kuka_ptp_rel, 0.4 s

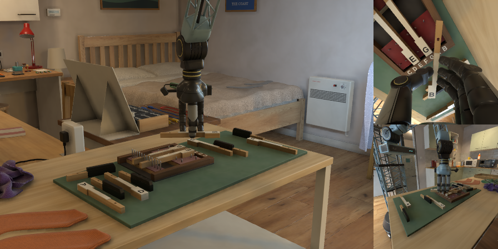R joints -17 67 -31 93 49 33 20, 767 -69 97, 3 -6 -100, 51 -86 7, 8, tips 0 -17 175, 30 15 178, 0 14 178, -30 13 178. Torso joints 725. Camera 144 1132 473, 46 -85 -26, -88 -47 0

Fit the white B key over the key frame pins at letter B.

PTP_REL {A1 -0.40, A2 3.27, A3 3.58, A4 -12.09, A5 -9.07, A6 3.65, A7 -12.17}
GRIP(0.0)
